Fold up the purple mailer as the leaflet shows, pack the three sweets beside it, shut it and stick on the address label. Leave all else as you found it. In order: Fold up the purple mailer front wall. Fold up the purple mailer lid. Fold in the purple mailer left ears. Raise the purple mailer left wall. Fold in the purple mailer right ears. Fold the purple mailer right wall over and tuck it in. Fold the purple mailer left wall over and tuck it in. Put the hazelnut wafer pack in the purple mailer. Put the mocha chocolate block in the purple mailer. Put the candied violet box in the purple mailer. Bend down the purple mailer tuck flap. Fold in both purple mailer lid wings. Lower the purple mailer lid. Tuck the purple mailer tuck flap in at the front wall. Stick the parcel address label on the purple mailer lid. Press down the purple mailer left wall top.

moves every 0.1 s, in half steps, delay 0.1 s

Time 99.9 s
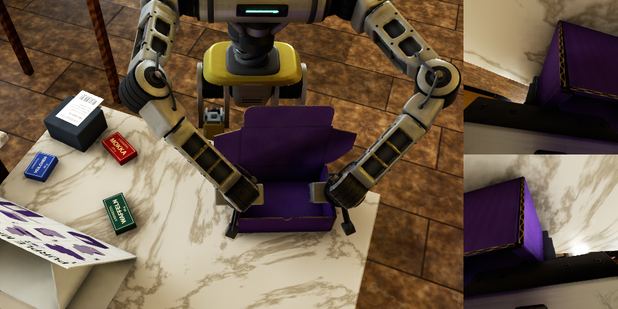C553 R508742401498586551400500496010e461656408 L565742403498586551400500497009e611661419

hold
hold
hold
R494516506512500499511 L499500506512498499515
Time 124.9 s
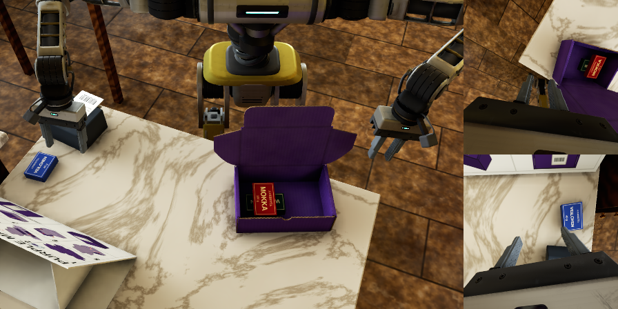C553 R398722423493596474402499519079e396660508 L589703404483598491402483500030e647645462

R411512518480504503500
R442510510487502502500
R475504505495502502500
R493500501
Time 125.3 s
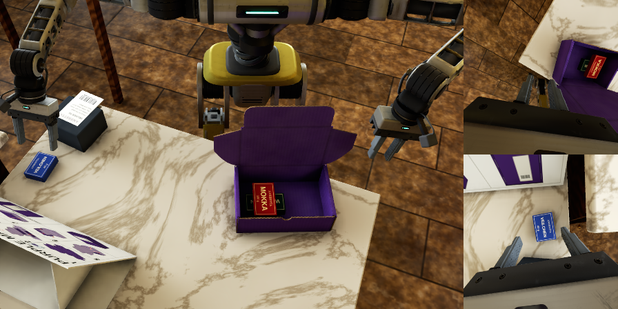C553 R380725426491592461403500523079e400663517 L589703404483598491401483500030e647645462

hold
hold
hold
R499532493500504500500
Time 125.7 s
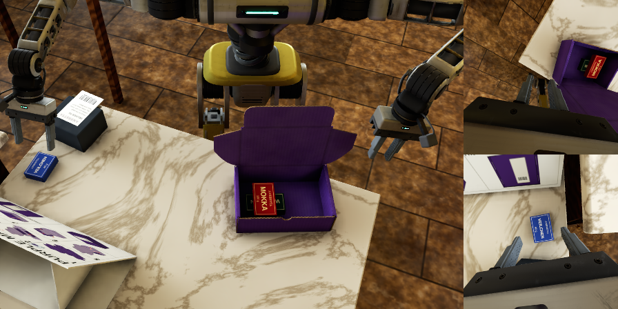C553 R379725426491591461403500523079e400663517 L589703404483598491401483500030e647645462

R496564486500508500500e489504478
R494570486e488512471
R496562486
R498546490
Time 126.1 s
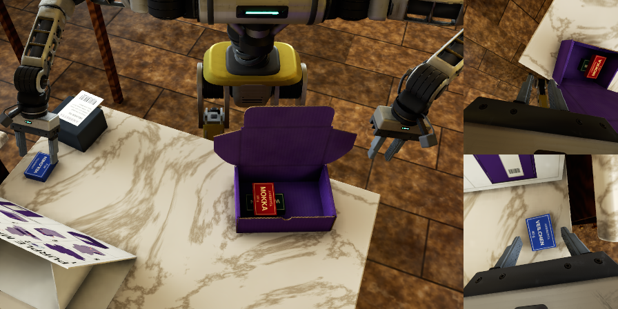C553 R378735424489592461404500527079e398664513 L589703404483598491401483500030e647645462

R498532495500502500500
R499516497
R500504500
hold
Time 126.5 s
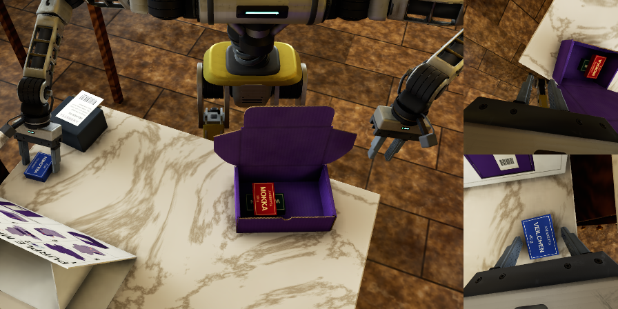C553 R378743423489591461404500527079e397664509 L589703404483598491401483500030e647645462

R500500500500500500497
R500500500
R500500500500500500497
R500500500500500500497
R500500500500500500497
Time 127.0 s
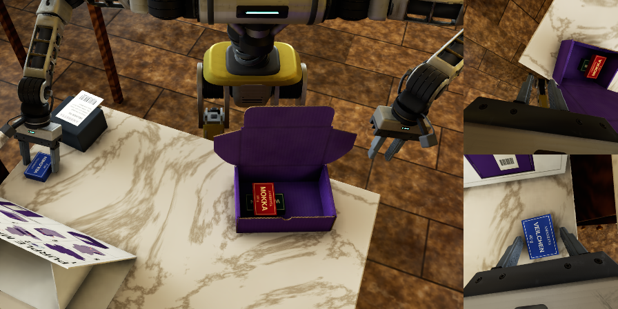C553 R378743422489591461404500527073e397664509 L589703404483598491401483500030e647645462

R500500500500500500497
R500500500500500500497
R500500500500500500497
R500500500500500500497
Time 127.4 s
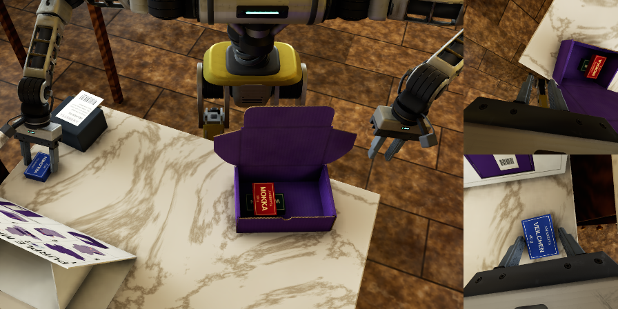C553 R378743422489591461404500527067e397664509 L589703404483598491401483500030e647645462

R500500500500500500497
R500500500500500500497
R500500500500500500497
R500500500500500500497
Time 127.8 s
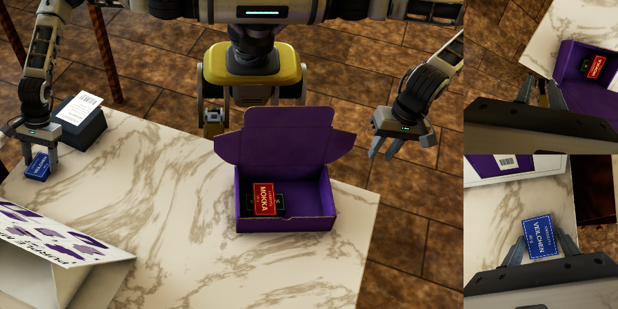C553 R378743423489591461404500527061e397664509 L589703404483598491401483500030e647645462

R500500500500500500497
R500500500500500500497
R500500500500500500497
R500500500500500500497
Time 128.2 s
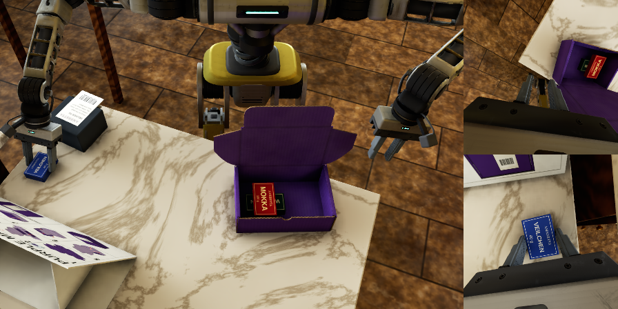C553 R378743423489591461404500527055e397664509 L589703404483598491401483500030e647645462

R500500500500500500497
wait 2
R500496500
R500480500500500500497
R502460501
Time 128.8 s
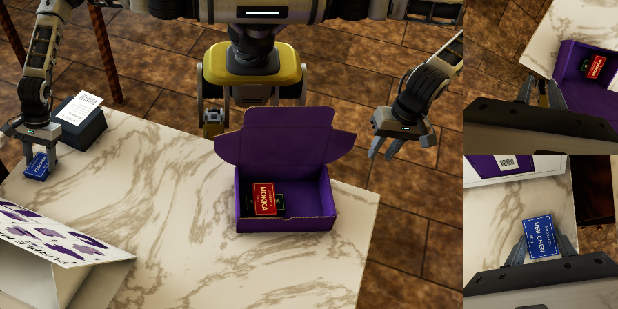C553 R378742422489591461404500527054e397664509 L589703404483598491401483500030e647645462

R500440500e509502521
R500432500
R500450500
R500478500
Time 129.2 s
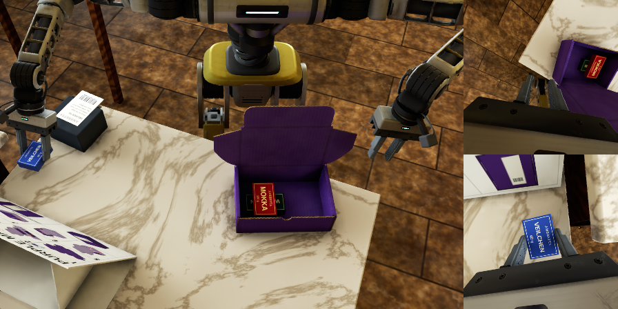C553 R378731423489591461404500527054e398664513 L589703404483598491401483500030e647645462

hold
hold
R500500500
hold
R501492498500498500500
